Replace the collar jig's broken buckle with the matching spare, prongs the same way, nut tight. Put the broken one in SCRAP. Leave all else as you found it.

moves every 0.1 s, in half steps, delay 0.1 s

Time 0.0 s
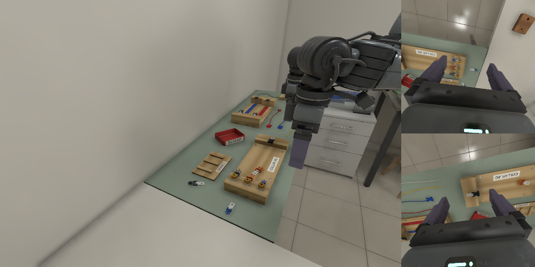C528 R585580432500600500448500415094e674523448 L555568349500600500448500415094e645526347

hold
B502503500
B507510500
B513520500
B519530499
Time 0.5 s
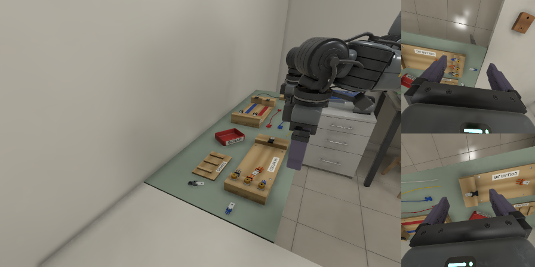C528 R581580431500600500448500415094e670523446 L551568347500600500448500415094e640526344

B525538499
B529544499
B532549500
B534552500
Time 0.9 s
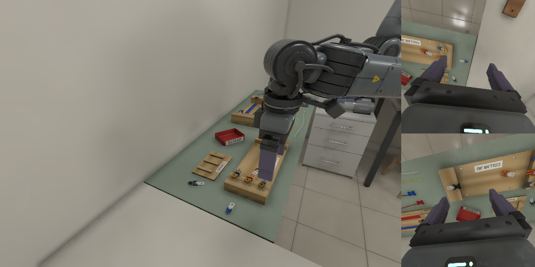C528 R560580421500600500448500415094e649523436 L530568337500600500448500415094e620526335

B535553499
B534552499
B532549499
B528544499
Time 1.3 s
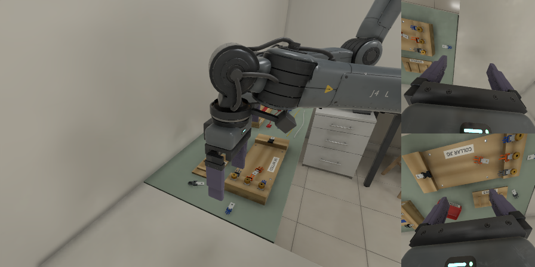C528 R535580409500600500448500415094e624523424 L504568325500600500447500415094e594526323

B524538499
B519529500
B513520500
B507511500
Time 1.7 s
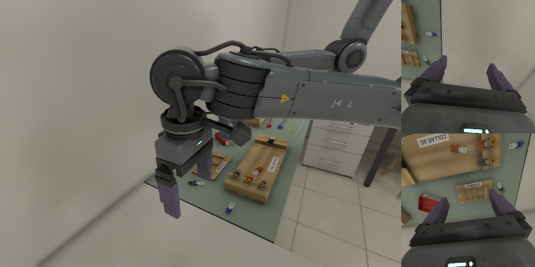C528 R520579402500600500447500415094e609523417 L489568318500600500447500415094e579526316

hold
hold
hold
hold
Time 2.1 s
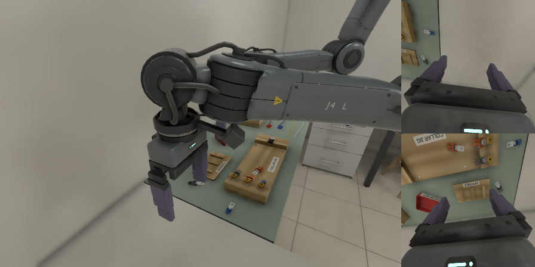C528 R520580402500600500447500415094e609523417 L489568318500600500447500415094e579526315

hold
hold
hold
R500504500 L500504500
R500516500e500516500 L500516500e500516500
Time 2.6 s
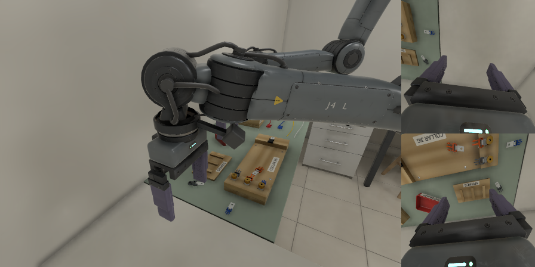C528 R520580402500600500447500415094e609523417 L489568318500600500447500415094e579526315

R500532500e500534500 L500532500e500534500
R500546500e500542500 L500546500e500542500
R500548500e500540500 L500548500e502540501
R500544500e499540502 L500544500e502540501
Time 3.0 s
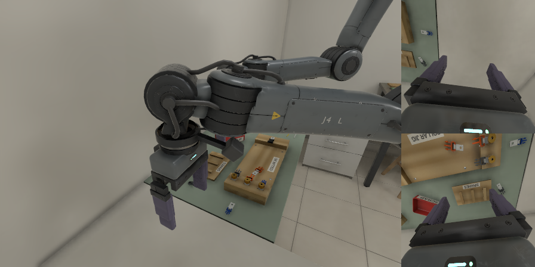C528 R519588402500600500447500415094e609531417 L489576318500600500447500415094e579534316

R500542500e500540500 L500542500e500540500
R500538500e500540500 L500540500e500540500
R501536498e500540500 L500536500e500540500
R500526500e501540498 L500526500e498540499
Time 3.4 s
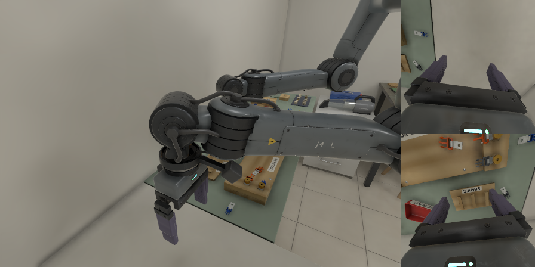C528 R520597402500600500447500415094e609540417 L489586318500600500447500415094e579543316

R500510500e501524498 L500510500e498524499
R500502500
hold
hold
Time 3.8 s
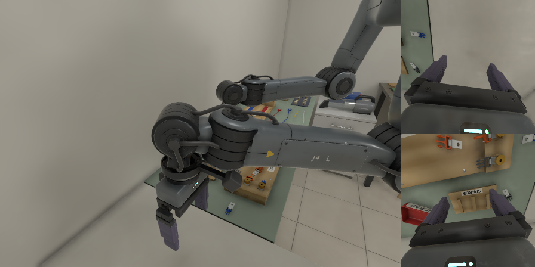C528 R519599402500600500447500415094e609543417 L489588318500600500447500415094e579546315

hold
R508500505500514500460 L508502510500520500460
R519500515500530500460 L517504521500544500460
R537502527500548500460 L534508539500570500460
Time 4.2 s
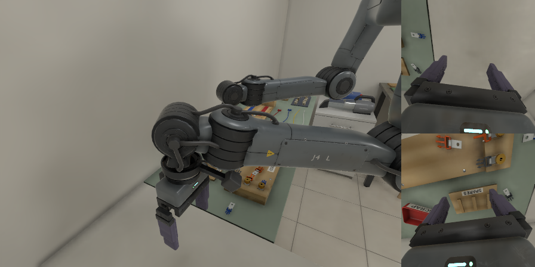C528 R521599403500600500441500419094e611544417 L490588319500600500438500421094e580546316

R554502538500562500460 L546508557500592500500
R568500550500566500461 L558510572500600500460
R575498557500568500500 L566510582500602500464
R577492558500568500500 L568510583500602500500
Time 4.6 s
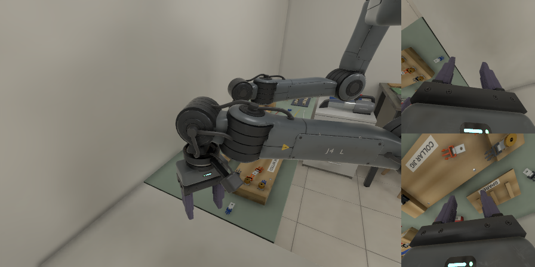C528 R533599412500600500411500455052e626547421 L501590333500600499402500480054e591544317

R575486554501568498500 L568512583501602498500
R571480552501568498500 L567510584501602498500
R565476550500568500500 L567510584503600499500
R561474545500568500500 L568512583503602499500
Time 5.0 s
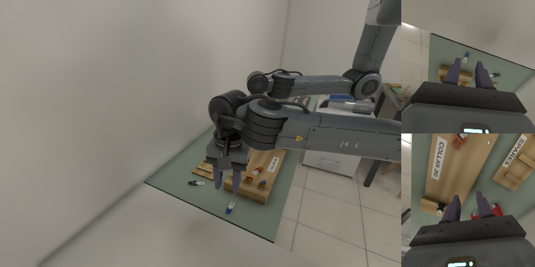C528 R550596424500600500400500506038e641547426 L516592352500600499417500556030e596542313

R553476540501564498500 L566512582500602500500
R536484529501552498500 L555516572500602500500
R521490516500536500500 L542524556501600498500
R510496507500518500500 L522526531501600498500
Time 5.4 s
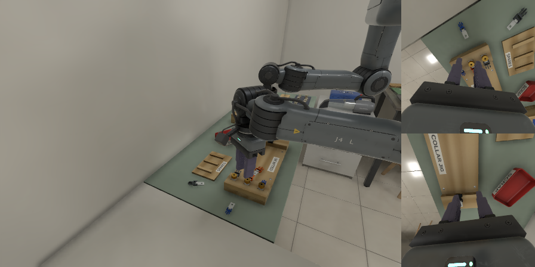C528 R560591432500600500413500549038e649545430 L530595368500600500482500598030e593543310

R503500502 L506524509500602500500
L500516500500602500500
L498506499501598498500
L500500500501578498500
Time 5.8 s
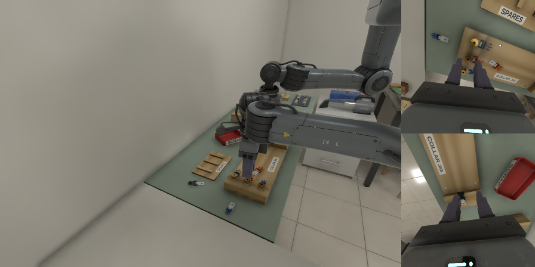C528 R561591432500600500415500553038e649545430 L531600371500600500556501583030e591544315

L500500500500554500500
L498500499500528500500
hold
hold
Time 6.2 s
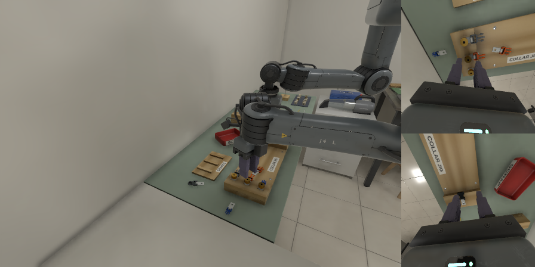C528 R561591432500600500415500552038e649545430 L531600371500600500581500558030e592544317

hold
hold
hold
hold
L500508500
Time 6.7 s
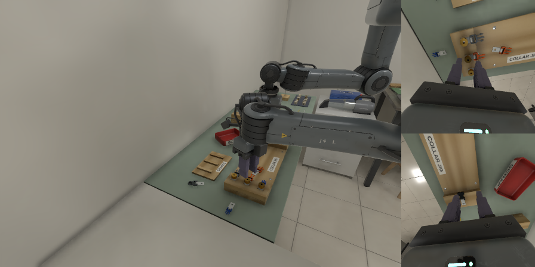C528 R561591432500600500415500552038e649545430 L532600371500600500581500558030e592544317

L500518500
L500528500
L500532500
L501526498
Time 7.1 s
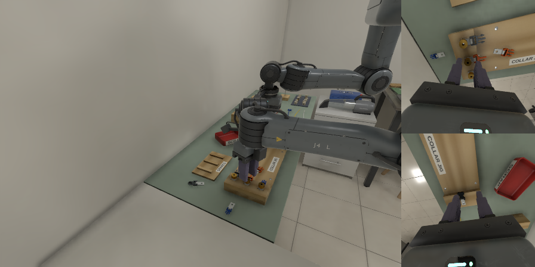C528 R561591432500600500415500552038e649545430 L531605371500600500581500558030e585545311

L500518500
L500510500
hold
hold
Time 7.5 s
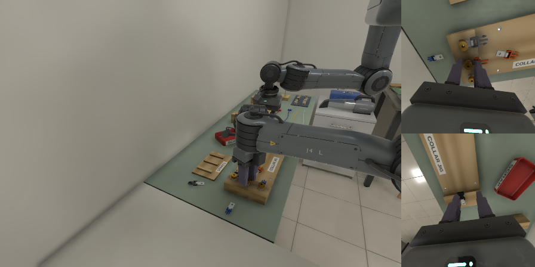C528 R561591432500600500415500552038e649545430 L531608371500600500581500558030e582546308

L500500500500500500470
L500500500
hold
hold
hold
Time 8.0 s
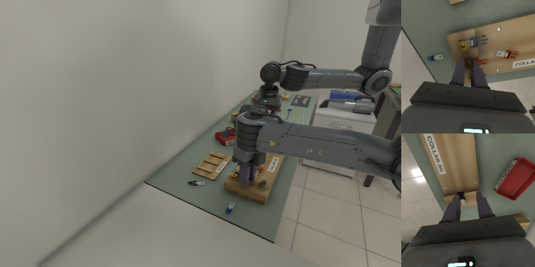C528 R561591432500600500415500552038e649545430 L531608371500600500581500558016e582546308

hold
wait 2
L500500500500454500500
L500500500500408500500
L500500500500392500500
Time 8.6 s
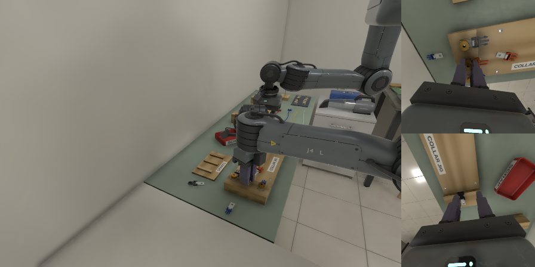C528 R561591432500600500415500552038e649545430 L531608371500600500565500576016e582545305

L500500500500390500500
L500500500500390500500
L500500500500392500500
L500500500500392500500
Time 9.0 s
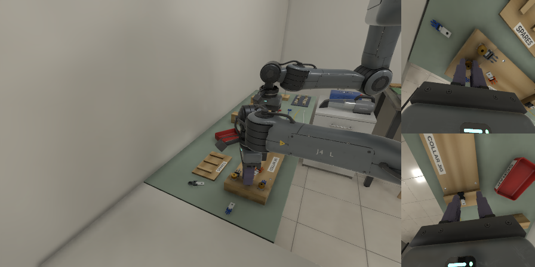C528 R561591432500600500415500552038e649545430 L531608371500600500486500599016e583544300

L500500500500392500500
L500500500500392500500
L500500500500392500500
L500500500500390500500
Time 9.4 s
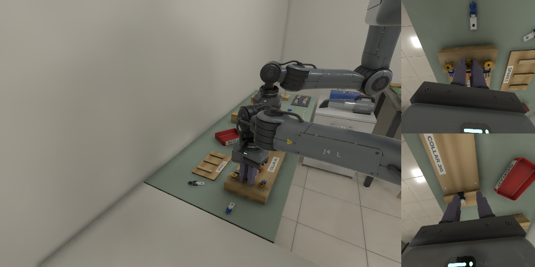C528 R561591432500600500415500552038e649545430 L531608371500600500417500556016e583544297

L500500500500392500500
L500500500501392498500
L500500500501392498500
L500500500500392500500
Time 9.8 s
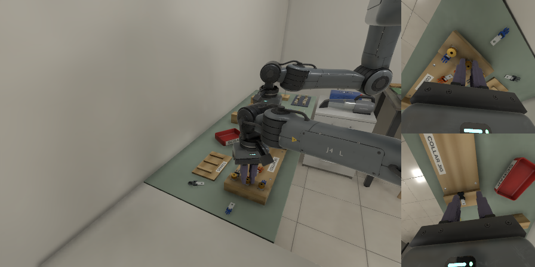C528 R561591432500600500415500552038e649545430 L532607371500600500403500476016e582544296

L500500500500392500500
L500500500500392500500
L500500500500392500500
L500500500500390500500
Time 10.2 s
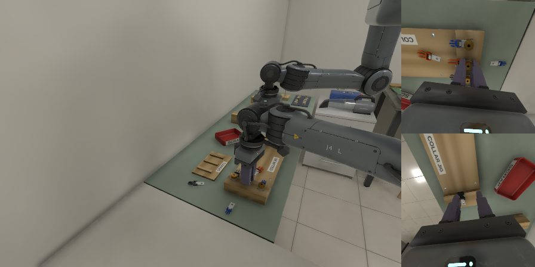C528 R561591432500600500415500552038e649545430 L532607371500600500452500412016e579544296

L500500500501390498500
L500500500501392498500
L500500500500392500500
L500500500498392499500
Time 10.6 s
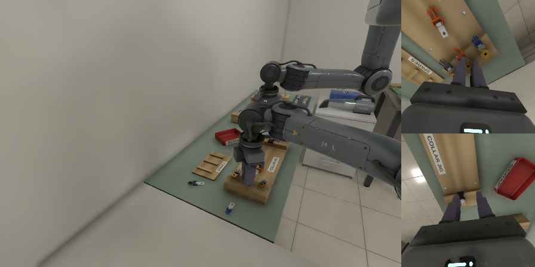C528 R561591432500600500415500552038e649545430 L532607371500600500534500406016e576545298

L500500500498392499500
L500500500500392500500
L501500498500392500500e493502514
L501500498500392500500e500500507
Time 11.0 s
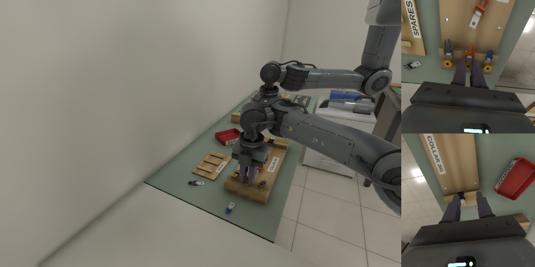C528 R561591432500600500415500552038e649545430 L531607371500600500593500462016e572545301

L501500498500390500500e501502503
L501500498500390500500e500502500
L501500498500392500500e501502498
L501500498500392500500e500502500
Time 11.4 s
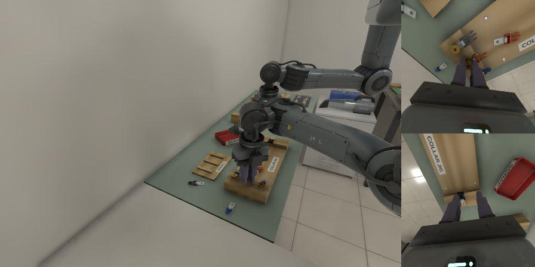C528 R561591432500600500415500552038e649545430 L531607371500600500590500544016e572546301

L501500498500400500511e496502502
L501500498500438500500
L501500498500478500500
hold
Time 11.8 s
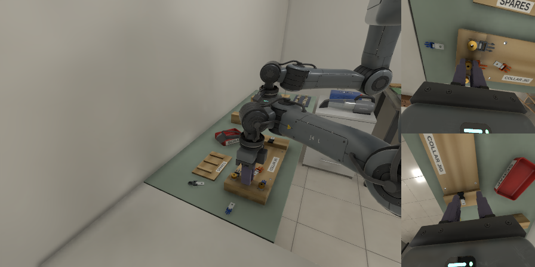C528 R561591432500600500415500552038e649545430 L531607371499600500551500586016e571546302

hold
hold
hold
hold
hold
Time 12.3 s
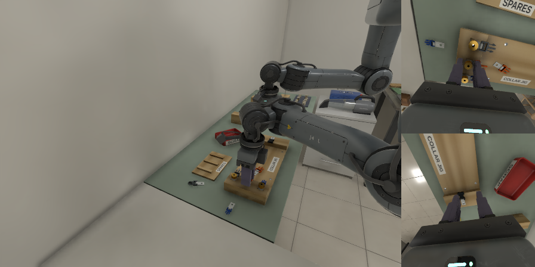C528 R561591432500600500415500552038e649545430 L531607371499600500550500586027e571546302

L500500500500546500500
L500500500500594500500
L500500500500608500500
L500500500500608500500
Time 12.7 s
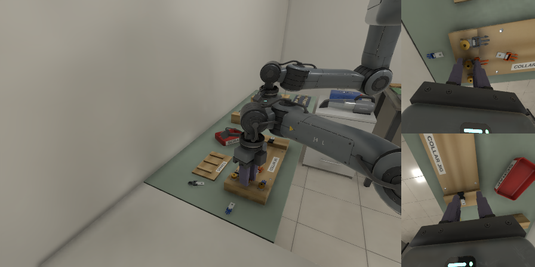C528 R561591432500600500415500552038e649545430 L532607371500600500589500546027e574545299

L499500502500608500500
L500500500500608500500
L500500500500608500500
L500500500501608498500
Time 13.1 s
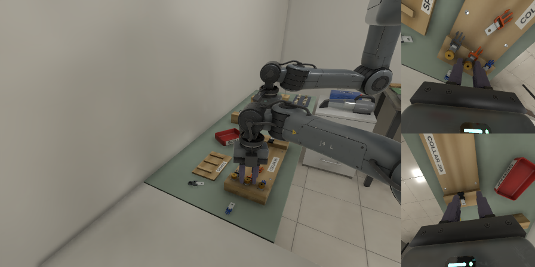C528 R561591432500600500415500552038e649545430 L532607371500600499594500465027e577544297

L500500500501608498500
L500500500502608501500
L500500500502608501500
L500498500500608500500
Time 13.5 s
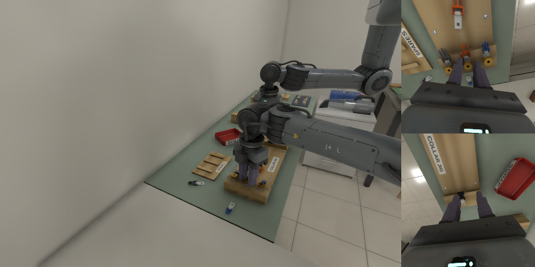C528 R561591432500600500415500552038e649545430 L532608371500600500537500407027e581544296

L500500500500608500500
L500500500500608500500
L500500500500608500500
L500500500500608500500
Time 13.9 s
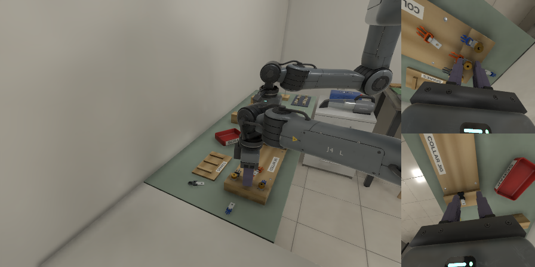C528 R561591432500600500415500552038e649545430 L532607371500600500456500410027e582543296

L500500500500608500500
L500500500500608500500
L499500502500608500500
L499500502500608500500
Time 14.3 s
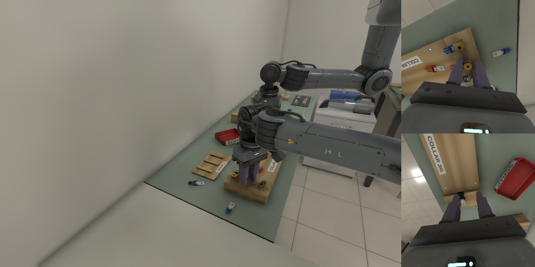C528 R561591432500600500415500552038e649545430 L532607371500600500404500473027e583544298

L500500500500608500500
L500500500500608500500e498506528
L500500500500608500500
L500500500500608500500
